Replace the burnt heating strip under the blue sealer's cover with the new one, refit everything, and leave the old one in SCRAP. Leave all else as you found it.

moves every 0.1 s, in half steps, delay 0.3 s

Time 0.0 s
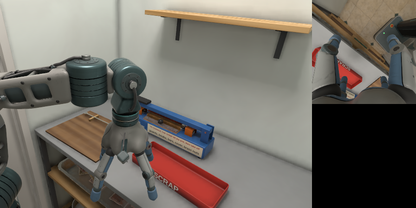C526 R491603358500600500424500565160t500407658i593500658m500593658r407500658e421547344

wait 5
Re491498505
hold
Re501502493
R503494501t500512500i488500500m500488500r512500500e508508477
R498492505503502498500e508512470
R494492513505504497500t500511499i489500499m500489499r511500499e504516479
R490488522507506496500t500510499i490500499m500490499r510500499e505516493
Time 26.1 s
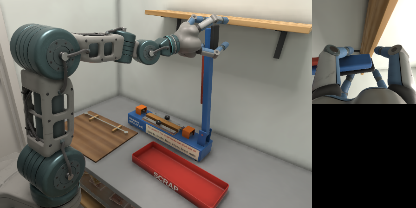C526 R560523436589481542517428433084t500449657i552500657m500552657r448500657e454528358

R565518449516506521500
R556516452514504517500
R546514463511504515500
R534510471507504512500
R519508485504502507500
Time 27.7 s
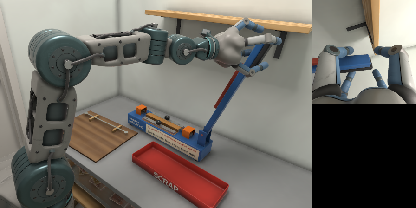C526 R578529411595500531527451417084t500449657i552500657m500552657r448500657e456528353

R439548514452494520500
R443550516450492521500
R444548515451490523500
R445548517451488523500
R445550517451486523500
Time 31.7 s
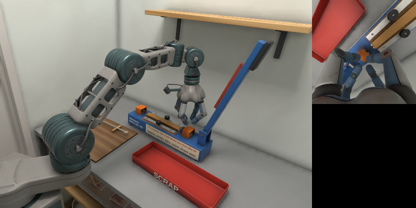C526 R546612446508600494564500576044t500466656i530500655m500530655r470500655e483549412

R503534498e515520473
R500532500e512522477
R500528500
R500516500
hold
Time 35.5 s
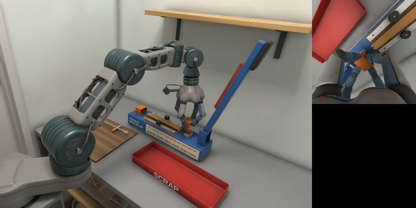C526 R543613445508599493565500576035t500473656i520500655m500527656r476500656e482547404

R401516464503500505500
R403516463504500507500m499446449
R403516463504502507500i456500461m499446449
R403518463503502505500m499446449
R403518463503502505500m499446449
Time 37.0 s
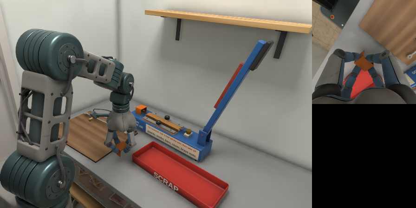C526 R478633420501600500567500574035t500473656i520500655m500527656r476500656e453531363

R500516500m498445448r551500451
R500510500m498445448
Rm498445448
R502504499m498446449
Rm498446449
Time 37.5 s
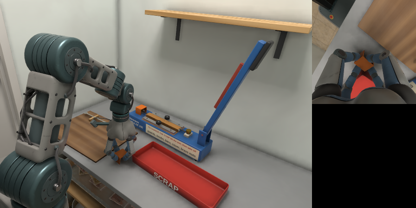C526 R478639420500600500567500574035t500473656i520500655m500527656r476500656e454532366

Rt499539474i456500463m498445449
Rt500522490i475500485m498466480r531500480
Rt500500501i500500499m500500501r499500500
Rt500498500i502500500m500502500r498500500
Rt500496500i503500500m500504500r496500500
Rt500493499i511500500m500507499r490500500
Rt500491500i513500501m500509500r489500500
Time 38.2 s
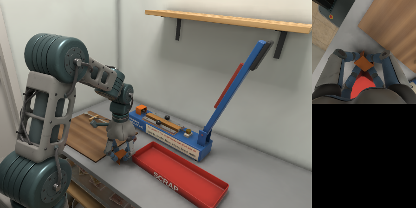C526 R478639420500600500567500574040t500471657i523500655m500530657r474500657e454533366

Rt500495501i511500502m500505501r492500501
hold
hold
hold
R500496500i501500500r499500500
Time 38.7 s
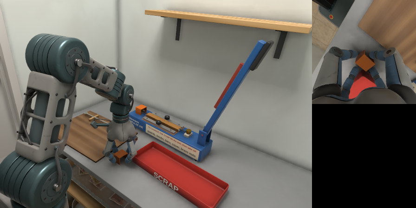C526 R478640420500600500567500574056t500462657i536500657m500538657r463500657e454533366

R500490500
R500478500
R500466500
R502458515
R508452539
R513456564
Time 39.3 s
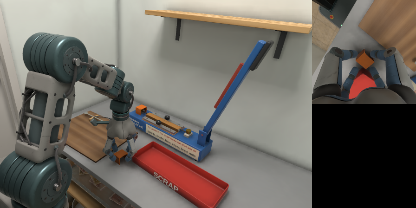C526 R478635420500600500567500574056t500462657i537500657m500538657r462500657e453531364

R517468582500498500500
R518476593
R519480595
R519480595
R518480593
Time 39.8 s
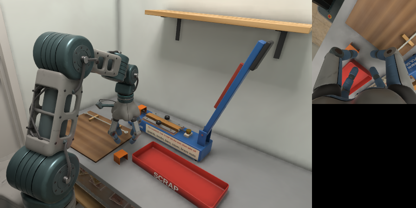C526 R482625437500600500567500575056t500462657i537500657m500538657r462500657e457533375

R518480596500498500500e519528579
R518478596e519532581
R519480595502498499500e517532582
R519482595e514534582
R518486593e513538584
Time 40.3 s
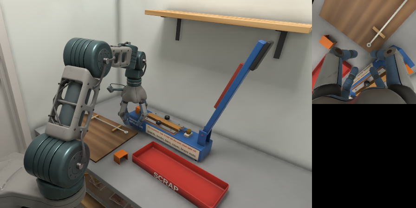C526 R487619463499600499566501575056t500462657i537500657m500538657r462500657e463540397

R517490591
R514492577
R511496556501498497500
R507498533
R503498514
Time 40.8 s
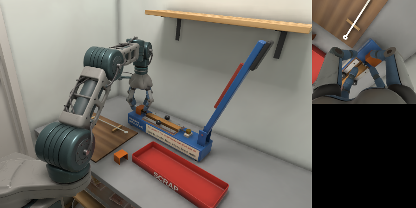C526 R492615487499600500565501576056t500462657i537500657m500538657r462500657e467550419

hold
hold
hold
R497510499
R497520499
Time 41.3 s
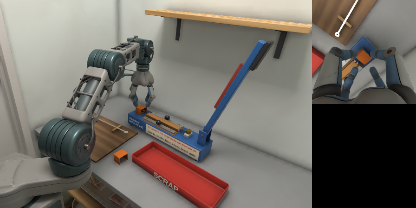C526 R493615491500600500565500576056t500462657i537500657m500538657r462500657e467552424

R500526500
R502526499501500502500
R500526500
R500522500
hold
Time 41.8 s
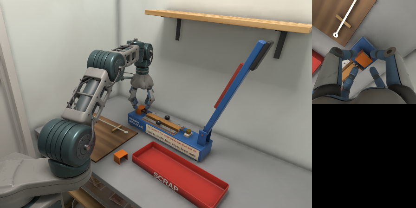C526 R493620491500600500565500576056t500462657i537500657m500538657r462500657e467553424

R500504500
hold
hold
Rt500505500i495500500m500494500r506500500
Rt500511500i489500500m500488500r512500500
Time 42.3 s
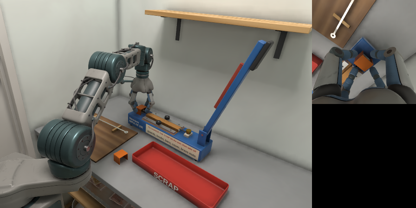C526 R493623491500600500565500576056t500462657i537500657m500538657r462500657e468554423

Rt500511500i489500500m500488500r512500500
Rt500512500i488500500m500488500r512500500
Rt500507497i490500496m500488495r510500496
Rt500523486i469500480m500464477r531500480
Rt500537474i453500460m500447455r547500459
Rt500541470i451500454m500445448r549500453
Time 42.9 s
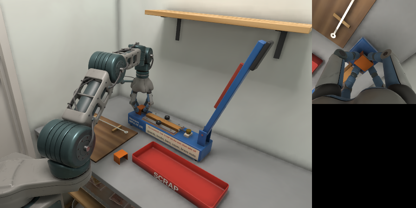C526 R493623491500600500565500576039t500471659i525500658m500529659r475500658e468554423

Rt500540472i453500456m500446450r548500455
Rt500539474i454500457m500446451r546500457
Rt500538475
hold
R499498498
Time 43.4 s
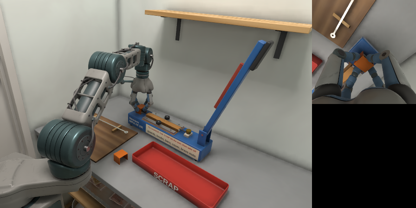C526 R493623491500600501565500576035t500473655i521500655m500527656r480500655e468554423

R500490500
R500482500
R500478500
R499476498
R500472500
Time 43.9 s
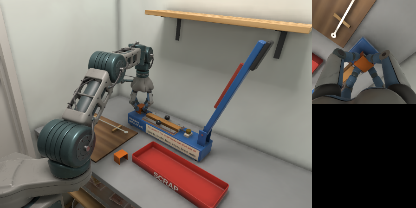C526 R493621491500600500565500576035t500473655i520500655m500527656r480500655e468553423

R500470500
R500474500
R500480500
R500488500
hold
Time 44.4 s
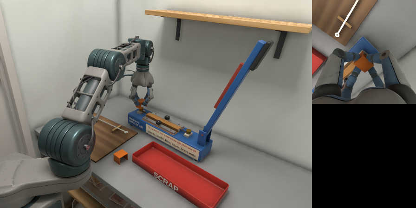C526 R493614491500600500565500576035t500473655i520500655m500527656r480500655e467551423

hold
hold
R488504511
R475510525
R457520543e483520535
R447530553500502500500e477526545
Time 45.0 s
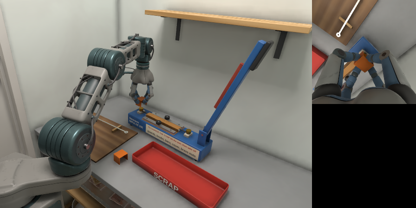C526 R493612491500600500565500576035t500473655i520500655m500527656r480500655e467551424

R441540561i455500458m500446450r546500458e472530553
R439544562
R438548561500502500500
R440548560
R439550562
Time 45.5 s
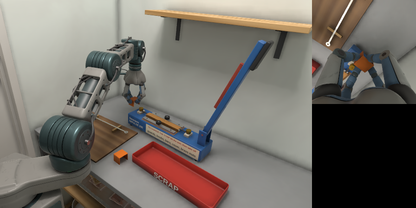C526 R480620504500600500565500576035t500473655i521500655m500527656r480500655e460558436

R439548562502502499500
R446546554e465544548
R454542545
R474536526
R488528511
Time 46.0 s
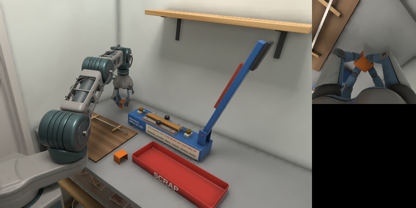C526 R463633521500600500567500574035t500473655i521500655m500527656r480500655e451568451

R499514503
hold
hold
Rt500530483i463500471m500454465r538500471
Rt500511496i486500493m500482492r514500493
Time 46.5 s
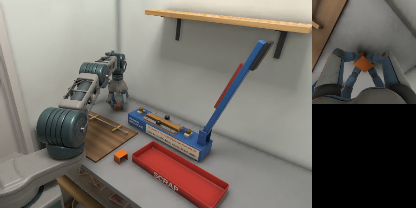C526 R458640526500600500567500574035t500473655i520500655m500527656r480500655e448572454

Rt500499500i501500500m500501500r499500500
Rt500497500i503500500m500503500r497500500
Rt500496500i504500500m500504500r496500500
Rt500492501i513500500m500507500r487500500
Rt500491502i513500501m500507501r487500501
Rt500497501i510500501m500505501r490500501
